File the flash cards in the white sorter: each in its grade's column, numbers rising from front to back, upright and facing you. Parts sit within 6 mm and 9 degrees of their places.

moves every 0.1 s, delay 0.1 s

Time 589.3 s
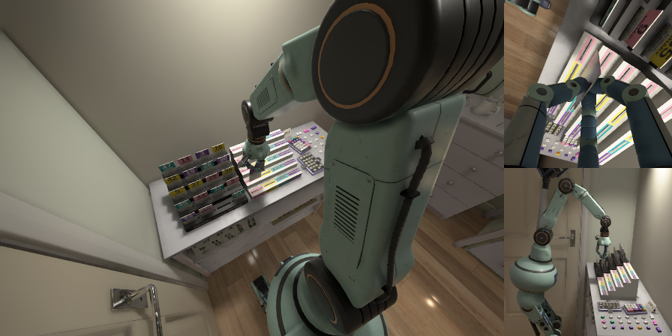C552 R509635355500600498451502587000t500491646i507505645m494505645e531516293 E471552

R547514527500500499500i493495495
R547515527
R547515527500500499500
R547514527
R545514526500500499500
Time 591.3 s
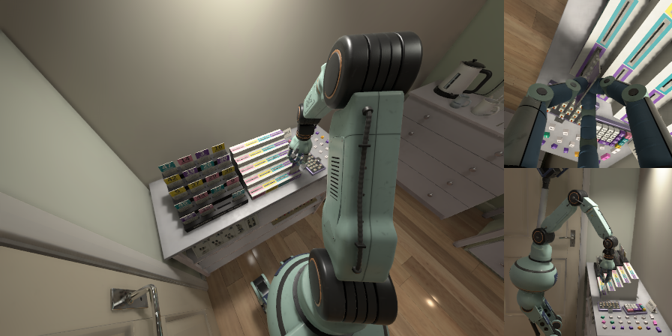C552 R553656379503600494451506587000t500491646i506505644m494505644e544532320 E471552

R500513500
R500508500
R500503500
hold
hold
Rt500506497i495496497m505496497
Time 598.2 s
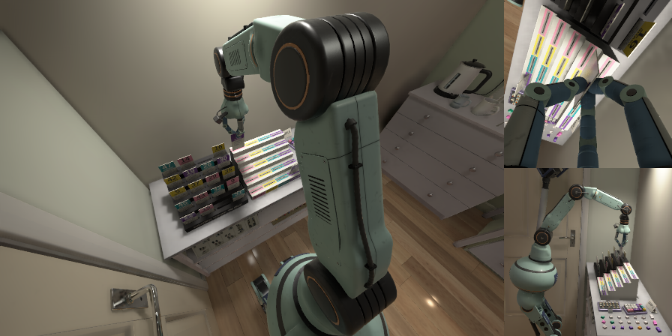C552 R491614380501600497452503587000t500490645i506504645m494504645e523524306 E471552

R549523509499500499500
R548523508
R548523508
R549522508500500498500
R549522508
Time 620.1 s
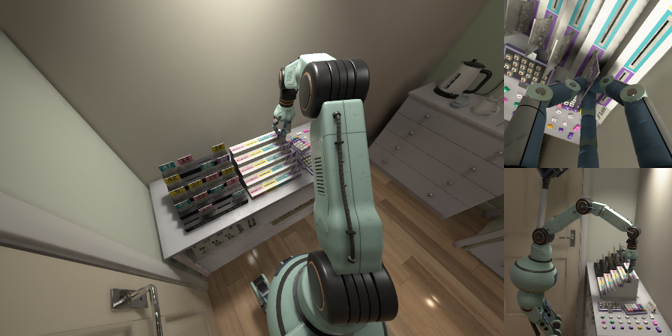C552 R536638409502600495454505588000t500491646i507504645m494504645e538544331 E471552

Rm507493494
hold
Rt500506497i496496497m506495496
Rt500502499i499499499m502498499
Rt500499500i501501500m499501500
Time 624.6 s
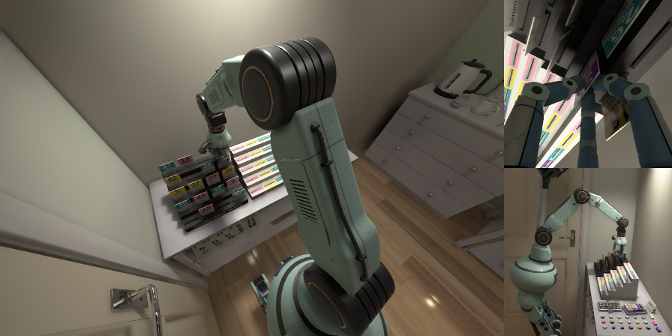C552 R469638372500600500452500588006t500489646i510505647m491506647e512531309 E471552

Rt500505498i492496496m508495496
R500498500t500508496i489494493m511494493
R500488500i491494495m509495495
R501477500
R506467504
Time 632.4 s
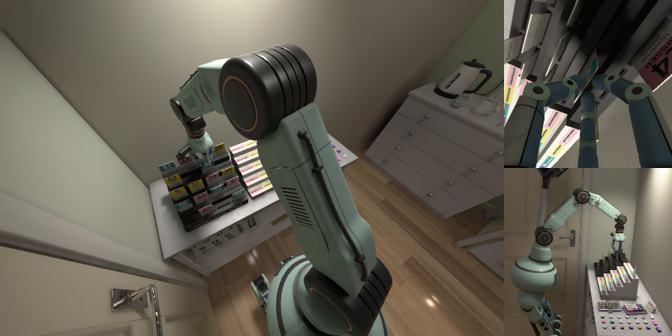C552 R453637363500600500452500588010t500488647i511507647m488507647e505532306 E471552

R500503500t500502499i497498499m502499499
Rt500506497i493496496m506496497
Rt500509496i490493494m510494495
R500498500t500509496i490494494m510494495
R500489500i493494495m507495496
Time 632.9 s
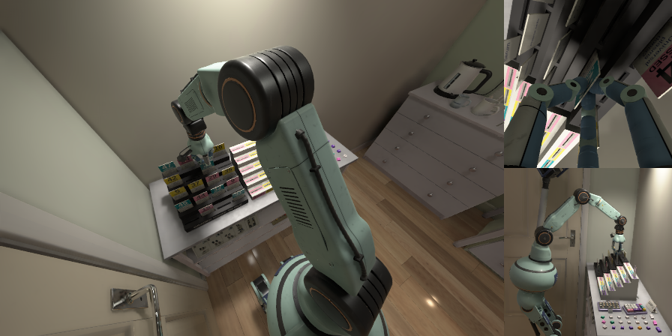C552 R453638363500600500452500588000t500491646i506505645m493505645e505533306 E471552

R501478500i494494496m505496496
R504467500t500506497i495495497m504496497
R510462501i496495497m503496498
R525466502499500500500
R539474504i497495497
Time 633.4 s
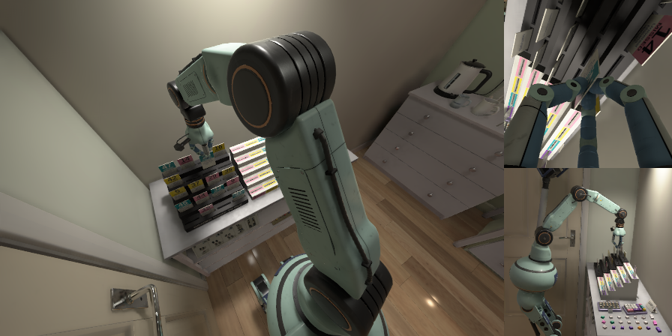C552 R458621363500600500452500588001t500491646i506505645m493505645e511526301 E471552

R548488505t500505497i497495498m503496498
R551499505499500499500m502496498
R552507505
R550511505499500499500
R550514505499500499500t500507497i496495497m503496498
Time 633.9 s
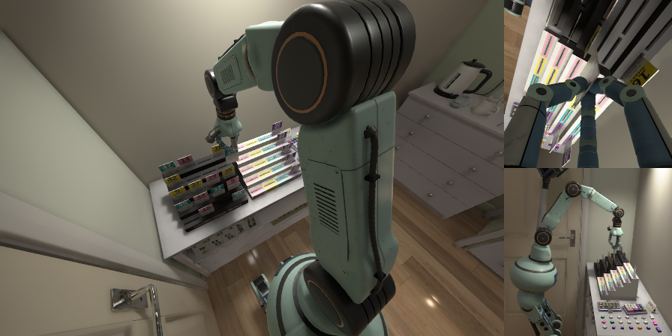C552 R485621366500600499452501588001t500491646i506504646m493505645e523520298 E471552

R550516505t500508496m504496497
R550516505
R550516505499500499500t500507497
R549518504
R549520504i497495497m503496498
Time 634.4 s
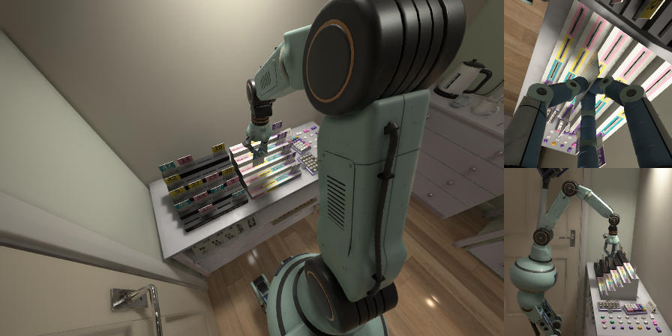C552 R512630368500600497452503588001t500491646i506504645m493504645e531519300 E471552

R547522505499499499500
R545524505t500506497i499496498m501497499
R538526504i499496499
R530527503500500499500t500505497m500497499
R518524502i499496499
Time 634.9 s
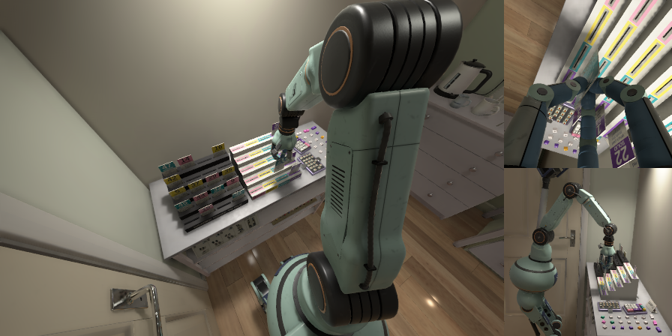C552 R534643371500600496451504587001t500491646i506504646m492505645e537523307 E471552

R509519501499500499500
R503510500t500507496i499495498m501497498
Rt500509496i497494497m503495498
Rt500510495i496493496m504495497
Ri495493496m505494497
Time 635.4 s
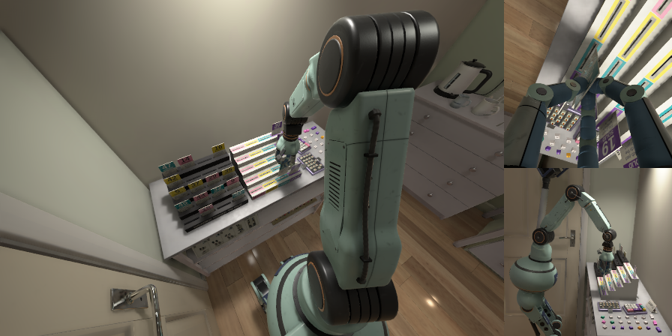C552 R537648371501600495451505587001t500491646i506504645m493505645e537525311 E471552

R500501500t500509496
R500507499500501500500i496493497m504495498
R501513498500502500500
R501513499t500507496i498494498m502496498
R500511500t500506497i499496499m500497499
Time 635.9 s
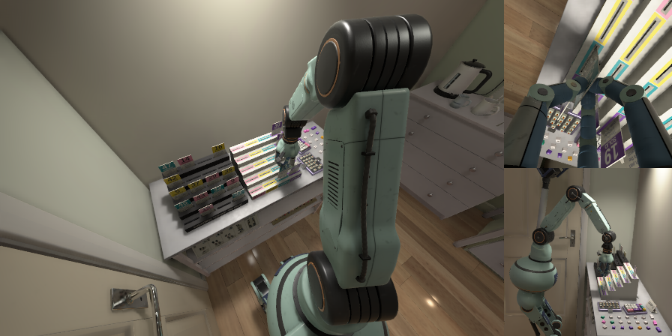C552 R537652370501600495453505588001t500491646i506504646m493504645e537526313 E471552

R500511500t500504497i500497499m498498499
R500511500t500504498i501498500m498499500
R500512500t500503499
R500512500t500506497i498496498m502497499
R500508500t500508496i495494496m505495497
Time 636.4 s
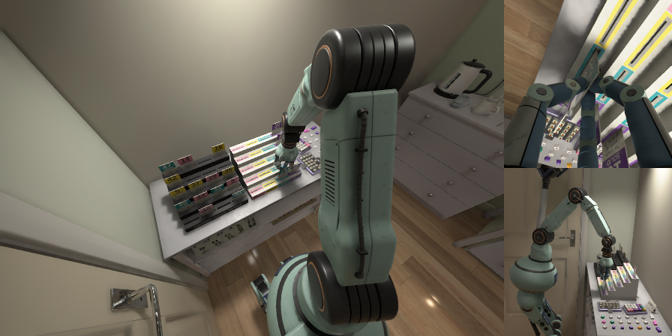C552 R537659370501600495453505588002t500491647i507504646m492505645e537529317 E471552

Ri496495497m504495498
Rt500507497i497496498m502496498
Ri498496498
Rt500505498i498497499m501497499
Rt500502499i499499500m501499500
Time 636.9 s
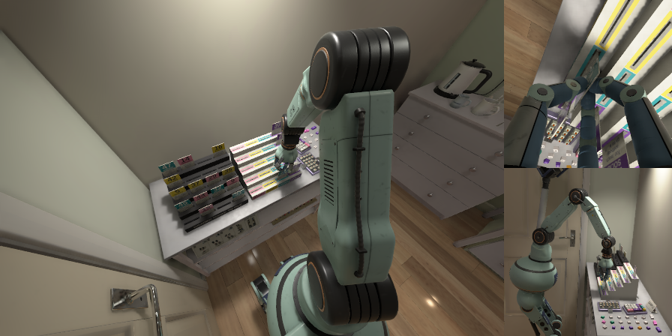C552 R537659370501600495453505588002t500491647i506505646m492505645e537530317 E471552

Rt500499500i501500500m499500500
Rt500497500i503501500m497501500
Rt500495500i505502500m495502500
Rt500492499i508504500m492504500
Rt500494500m495503501
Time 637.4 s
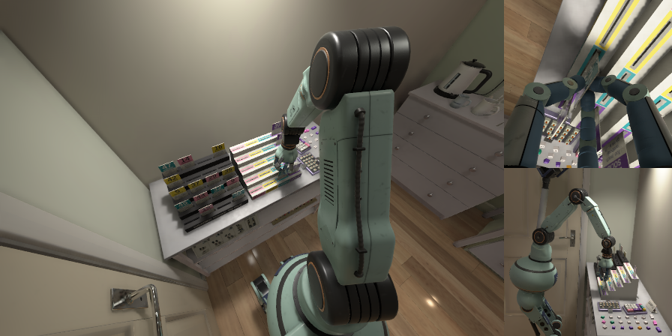C552 R537659370501600495453505588012t500485647i511507646m488507645e537530317 E471552

Rt500497500
Ri502501501
hold
R500498500
R500491500
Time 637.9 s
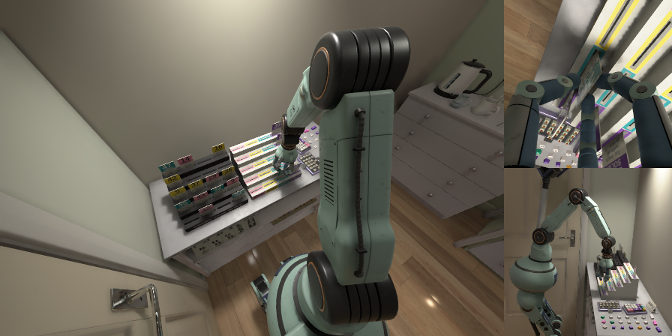C552 R537659370501600495453505588020t500482647i515509647m485509646e537530317 E471552

R499483500
R497475498501500500500
R492470495
R478473487
R465481481501500500500
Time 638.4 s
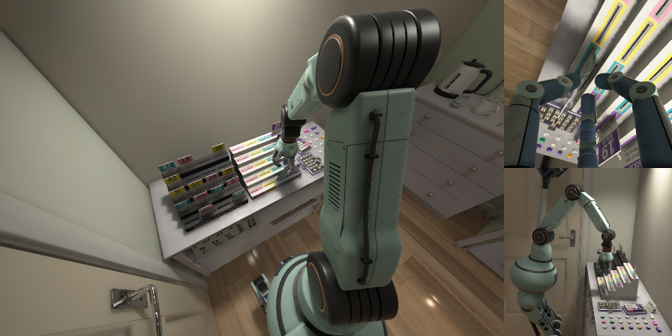C552 R532646368501600496453504588020t500482647i515509647m485509646e536523307 E471552

R457492477
R455501475
R453507475500500501500
R454509476501500501500
R454510475
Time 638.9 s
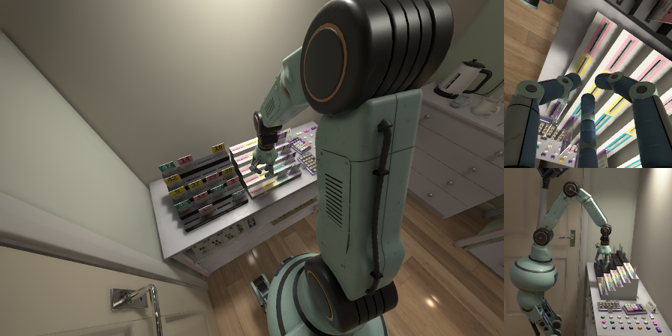C552 R508647355502600498453502588020t500482647i515509647m485509646e528520300 E471552

R455511475501499501500
R458510477
R464509480
R472507485500500502500
R480505490
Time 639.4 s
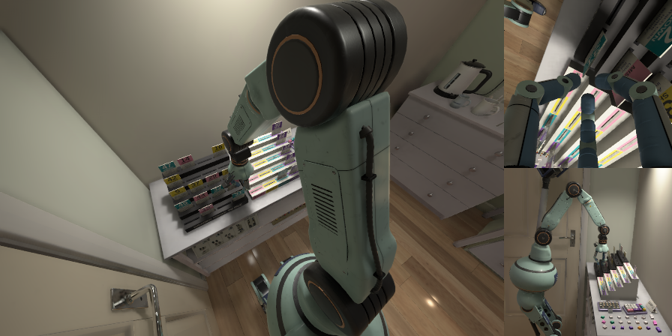C552 R488652343501600500452501588020t500482647i515509647m485509646e519521298 E471552

R490502494501500501500
hold
hold
hold
hold
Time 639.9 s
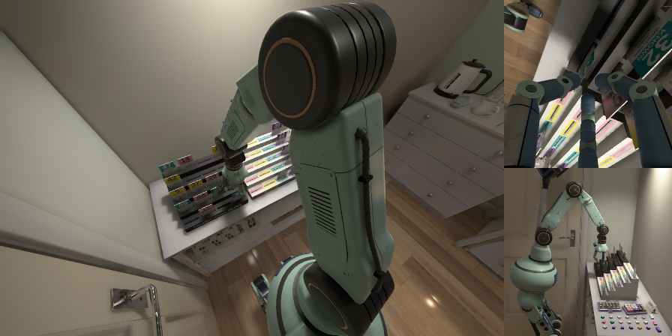C552 R485652342500600501452499588020t500482647i515509647m485509646e518521297 E471552

R501508500499500500500
R501516499t500505500i496497500m504498500
R500518499
R500515500t500505500i495497500m504498500
R500509500t500505500i496497500m504498500
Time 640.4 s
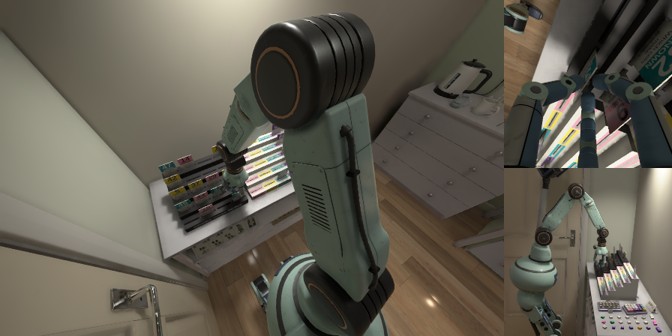C552 R485659341500600500452500588011t500487647i512507647m488507646e515524301 E471552

Rt500502499i497498499m502499499
Rt500505498i493496497m506496497
Rt500502499i497499498m502499499
R500498500t500505498i495497497m505497498
R500489500t500508496i493495495m507495496
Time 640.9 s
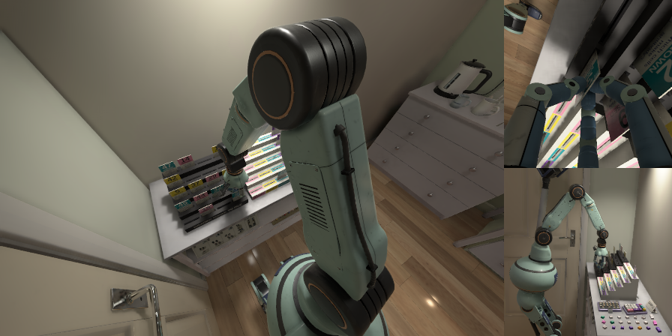C552 R485659342500600500452500588003t500490646i507505645m492505645e515525302 E471552

R501478500t500508496i492494495m508494495
R503467503
R508460507
R519463516
R530470525499500499500
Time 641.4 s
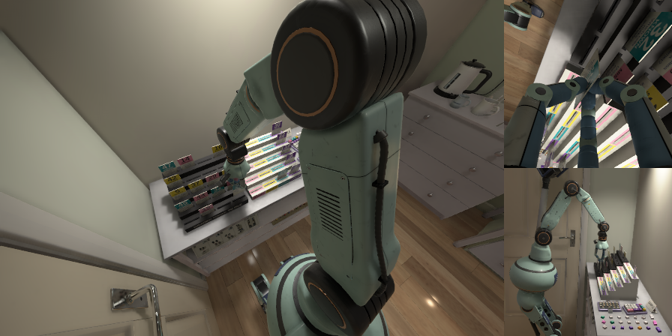C552 R489642345500600500452500588000t500491646i506504645m493504645e523518294 E471552

R537482532
R540492534498500499500
R541499535t500508496i494494496
R541503535
R541505535500500499500
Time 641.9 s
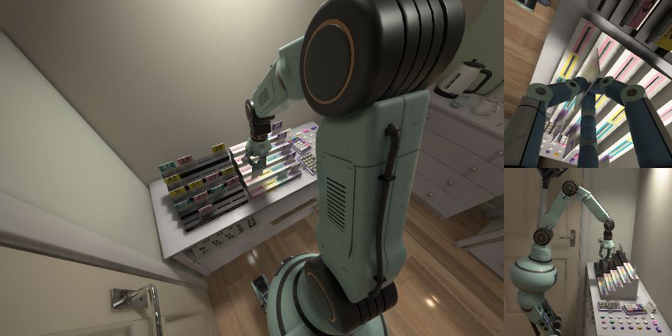C552 R511638363500600497452503588000t500491646i506504645m493504645e530519300 E471552

R540506534499500499500
R537506531
R532505528500500499500
R524503521500500499500
R517502514499500499500
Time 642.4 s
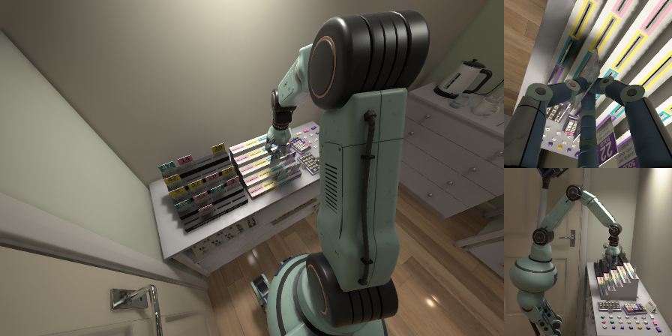C552 R529640379501600495452504588000t500491646i506504645m493504645e535526311 E471552

R509501507
hold
R500500500501500499500i495494496m507495495
R499500500
hold
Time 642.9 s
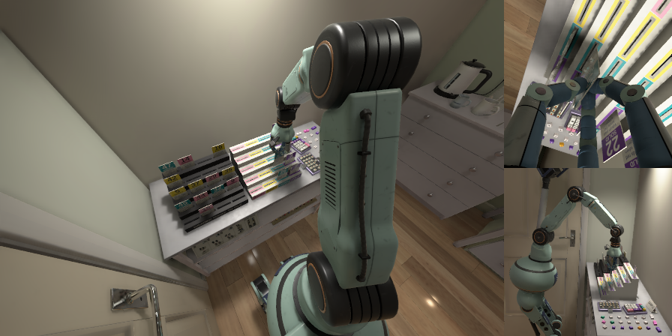C552 R531641381502600495452505587000t500491646i506504645m494504644e536527313 E471552

R500502500
R501508500500501500500
R501515499
R501515499
R500512500
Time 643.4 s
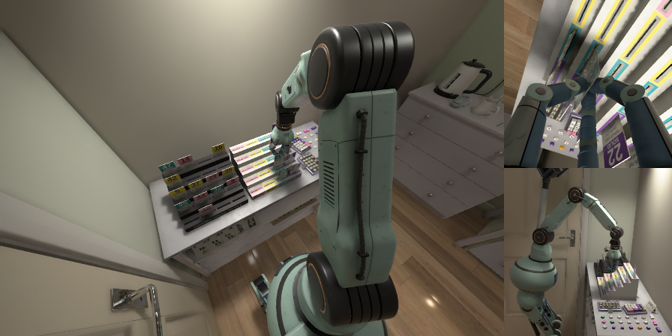C552 R532646380502600495453505588000t500491646i506504645m494504644e535528315 E471552

R500511500
R500511500i495493497m507494496
R500512500
R500512500
R500508500
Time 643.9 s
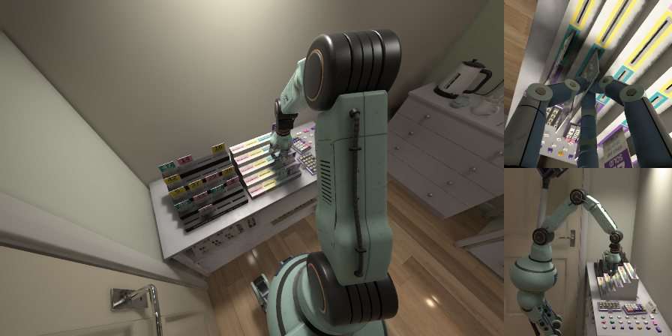C552 R532652380502600495453505588000t500491646i506503646m494504645e535531318 E471552

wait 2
Rt500508496i496494497
Rt500506497i497496497m505496496
Rt500502499i499498499m502499499
Rt500499500i501500500m499501500
Rt500497500i503501500m497501500
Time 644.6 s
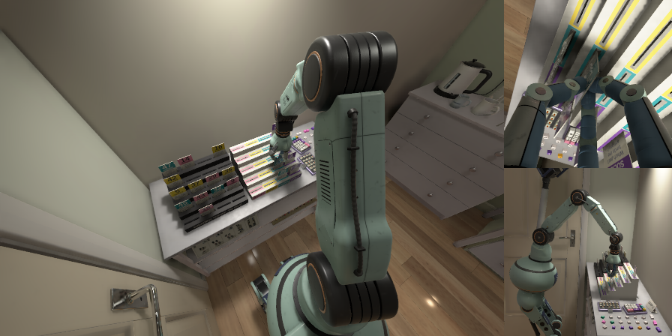C552 R532653380502600495453505588002t500489646i507504646m493505645e535531319 E471552

Rt500495500i504502500m495502500
Rt500493500i508505501m494503501
Rt500495500m494503501
Rm496502501
hold
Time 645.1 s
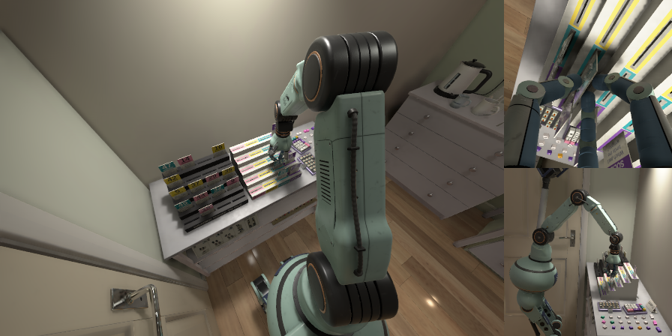C552 R532653380502600495453505588017t500482646i515508646m487508646e535531319 E471552

Rm498501501
R500498500
R500492500
R499484500
R497476498
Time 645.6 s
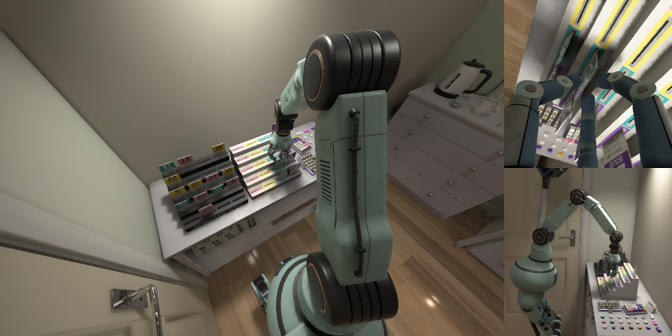C552 R531648380502600495453505588020t500482646i516509647m485509647e535530317 E471552

R492472495
R481474489501500500500
R469480483
R460488478
R456495476500500501500
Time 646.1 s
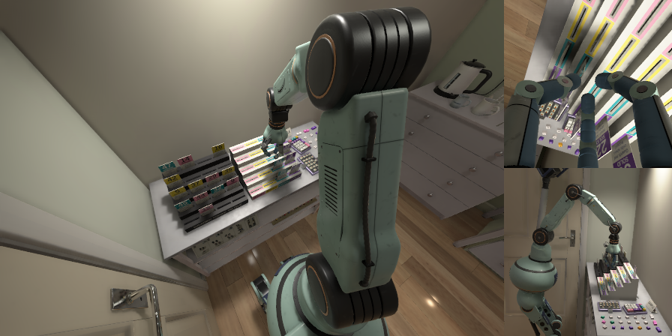C552 R517637372502600497453504588020t500482646i516509647m485509647e532523307 E471552

R456501475
R457504476501500501500
R457506476
R457507476
R456508476500499501500
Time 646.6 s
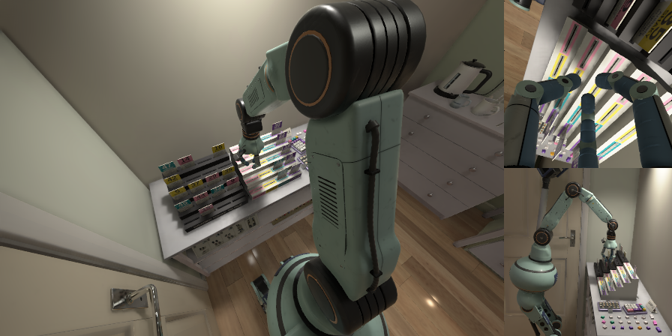C552 R495639360502600498453503588020t500482646i516509647m485509647e524521301 E471552

R457508476
R457508476500500501500
R457507476501500501500
R461507478
R466506481500500502500
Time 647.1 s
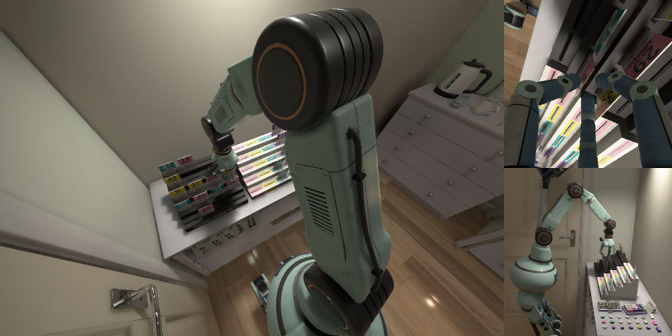C552 R472643347501600499452501588020t500482646i516509647m485509647e514523298 E471552

R474505486500500502500
R482503490
R491501495
hold
R500500500
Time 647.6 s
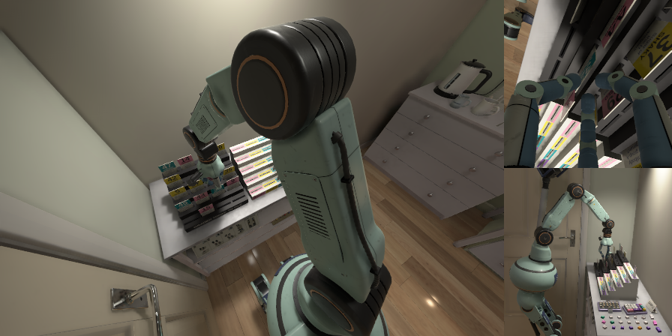C552 R464645343500600499452500588020t500482646i516509647m485509647e511524297 E471552

hold
R500502500
R500508500
R500515500501500500500t500504500i495497500m504498500
R500517501
R500515501t500504501i495497500m505497500
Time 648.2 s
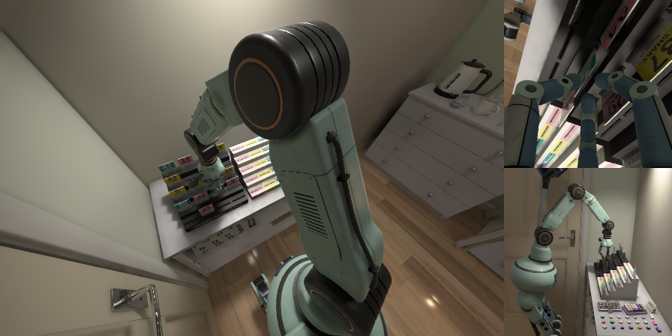C552 R464650343500600500452500588014t500485646i513507647m487508647e509526299 E471552

R501509500t500504501i496497500m505497500
Rt500503500i499499500m502499500
Rt500504498i494497497m505497497
R500500500t500502499i498499499m501499499
R500498500t500504498i495497497m505497497
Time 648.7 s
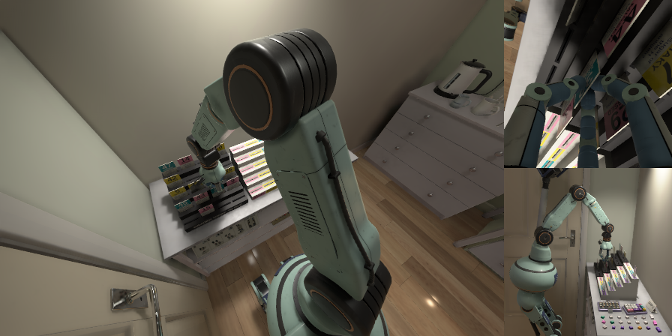C552 R464652343500600500452500588004t500489646i508505646m492505646e508527300 E471552

R500490500t500507497i493495496m508495496
R500479500t500509496i490494495m510494495
R500468500m508495495
R500460500i492495495m508495495
R503454502t500507497
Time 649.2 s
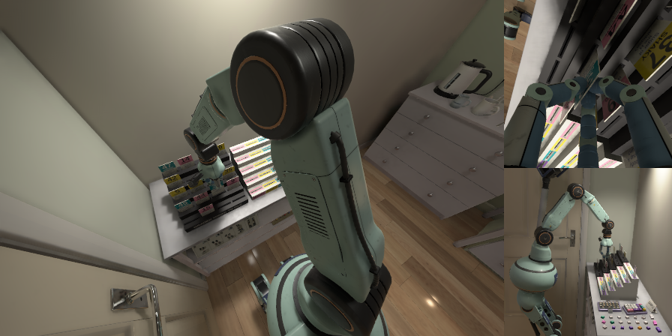C552 R464642343500600500452499588000t500491646i506504646m494504645e513522295 E471552

R508454506499500499500t500506497i493496496m506496496
R520465515t500505497i494496496
R531480524i495497497m505497497
R537493530499500500500t500504498m504497498
R539501531499500499500t500506497i494496496m506496496
